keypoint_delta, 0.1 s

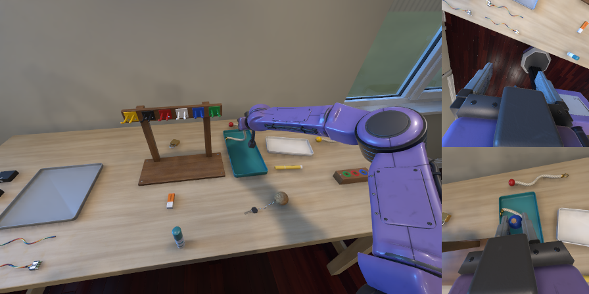R 106 449 678, -14 66 74, 98 0 18, 28. L -515 170 124, 0 100 0, 95 0 30, 94. Base. Head -17 40. Camera 590, 0 65 76, 100 0 0

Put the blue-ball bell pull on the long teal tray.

R504534467513524478494524475 L500500500 B500500500 E500500
